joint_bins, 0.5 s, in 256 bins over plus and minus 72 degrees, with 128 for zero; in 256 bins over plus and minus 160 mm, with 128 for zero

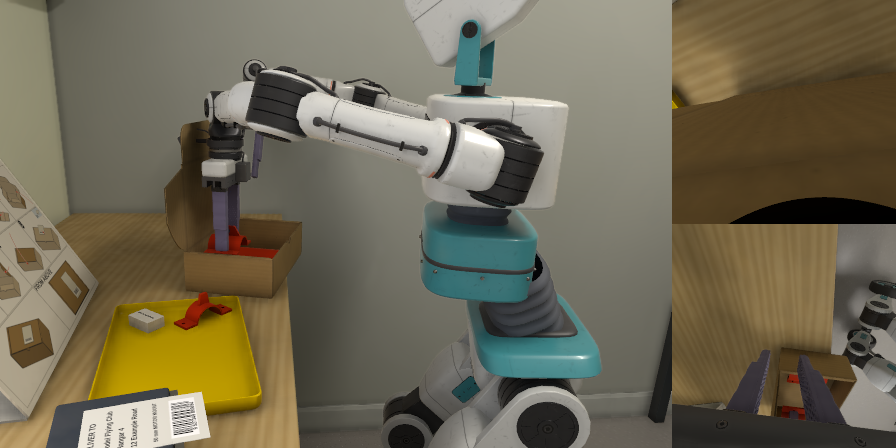R joints 103 41 -92 56 -64 95 -72, 578 -278 968, 0 37 -93, -100 0 1, 38. L joints 104 8 -103 70 -73 86 -121, 521 22 885, 0 1 -100, 0 -100 -1, 52. Torso joints 270. Base. Camera 181 967 1201, 12 -95 -27, -99 -14 3

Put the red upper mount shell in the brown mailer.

128 128 128 128 128 128 128 75 119 128 124 130 121 119 130 92 128 128 128 128
